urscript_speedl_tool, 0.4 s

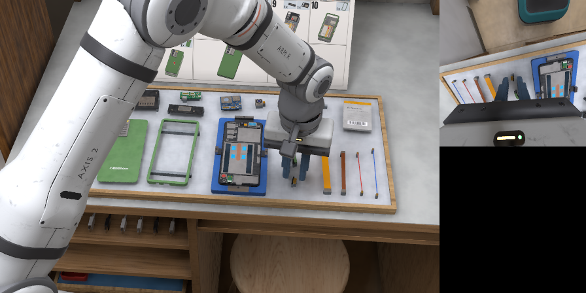R 124 862 765, 0 100 0, -98 0 22, 18. Base. Camera 912, -1 72 69, 100 1 0

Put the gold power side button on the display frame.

speedl(in_tool([0.004, -0.003, 0.006, 0.00, 0.00, 0.10]), a=5)
rq_move(213)
set_base([0.000, 0.000, 0.000])
